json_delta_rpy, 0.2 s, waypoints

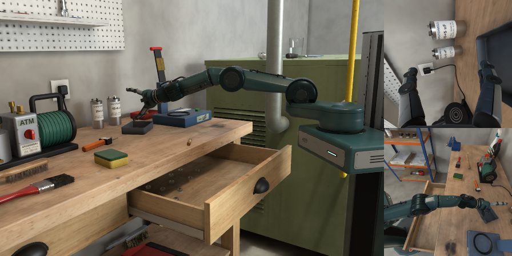R 704 -479 995, 71 -64 -28, -20 20 -96, 106, tips 0 -63 122, 10 62 123, -10 62 123. Camera 700 931 1203, -17 -96 -22, -98 18 -2

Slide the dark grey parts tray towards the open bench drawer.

{"arm": {"position": {"x": 4.7, "y": -6.1, "z": -3.4}, "rotation": {"roll": -1.3, "pitch": -0.5, "yaw": 0.7}, "thumb": {"thumb_x": 0.0, "thumb_y": 0.1, "thumb_z": 0.0}, "index": {"index_x": 0.0, "index_y": -0.1, "index_z": 0.0}, "middle": {"middle_x": 0.0, "middle_y": -0.1, "middle_z": 0.0}}}
